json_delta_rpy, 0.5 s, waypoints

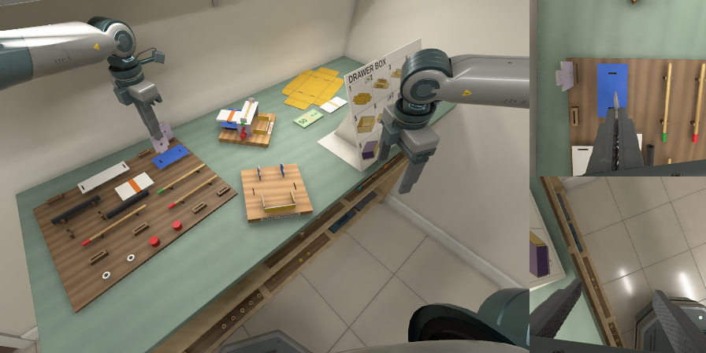R 444 -435 124, -2 -21 -98, -100 9 0, 100. L 742 154 127, 0 -2 -100, -77 -64 2, 3. Base. Camera 131 -20 576, 63 -16 -76, -24 -97 0

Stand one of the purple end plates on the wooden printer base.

{"right": {"position": {"x": 0.2, "y": 0.2, "z": 0.0}}, "left": {"position": {"x": -123.6, "y": -173.9, "z": 4.6}, "rotation": {"roll": -2.8, "pitch": 2.5, "yaw": 20.3}, "grip": 0.00}}
